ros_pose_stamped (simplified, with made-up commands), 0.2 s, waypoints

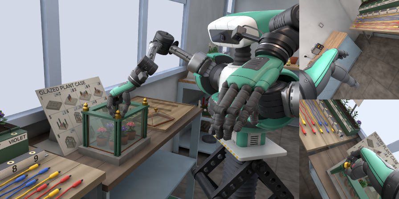R 480 -80 207, 1 1 -100, 99 -15 1, 14, tips 14 32 124, 23 64 125, 5 58 123, -10 43 56, -22 42 51. L 299 483 373, 0 1 -100, -91 -42 0, 96, tips 15 12 123, 21 -106 124, 4 -106 125, -13 -107 122, -28 -104 102. Base. Camera 562 937 550, -19 -95 -26, -98 18 5
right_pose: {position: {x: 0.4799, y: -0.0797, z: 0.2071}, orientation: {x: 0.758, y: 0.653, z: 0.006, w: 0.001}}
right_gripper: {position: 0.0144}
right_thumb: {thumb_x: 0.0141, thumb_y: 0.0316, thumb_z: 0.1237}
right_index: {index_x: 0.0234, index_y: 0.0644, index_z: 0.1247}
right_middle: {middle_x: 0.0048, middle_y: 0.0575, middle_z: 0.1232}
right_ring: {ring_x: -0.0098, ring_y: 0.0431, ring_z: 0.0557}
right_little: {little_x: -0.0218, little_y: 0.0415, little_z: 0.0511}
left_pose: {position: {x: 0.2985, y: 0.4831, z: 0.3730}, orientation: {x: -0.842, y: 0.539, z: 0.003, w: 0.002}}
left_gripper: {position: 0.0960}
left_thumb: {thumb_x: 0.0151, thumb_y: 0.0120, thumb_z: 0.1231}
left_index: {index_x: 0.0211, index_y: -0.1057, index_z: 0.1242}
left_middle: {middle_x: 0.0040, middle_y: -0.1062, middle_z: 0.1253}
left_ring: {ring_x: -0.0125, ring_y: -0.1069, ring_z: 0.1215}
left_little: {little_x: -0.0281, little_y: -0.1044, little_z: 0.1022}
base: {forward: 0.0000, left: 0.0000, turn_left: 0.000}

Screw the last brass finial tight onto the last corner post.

right_pose: {position: {x: 0.4816, y: -0.0743, z: 0.2104}, orientation: {x: 0.723, y: 0.691, z: -0.003, w: 0.002}}
right_gripper: {position: 0.0162}
right_thumb: {thumb_x: 0.0145, thumb_y: 0.0307, thumb_z: 0.1231}
right_index: {index_x: 0.0232, index_y: 0.0654, index_z: 0.1246}
right_middle: {middle_x: 0.0043, middle_y: 0.0591, middle_z: 0.1232}
right_ring: {ring_x: -0.0100, ring_y: 0.0425, ring_z: 0.0560}
right_little: {little_x: -0.0214, little_y: 0.0415, little_z: 0.0512}
left_pose: {position: {x: 0.2991, y: 0.4848, z: 0.3722}, orientation: {x: -0.842, y: 0.539, z: 0.003, w: 0.002}}
base: {forward: 0.0002, left: 0.0000, turn_left: 0.000}
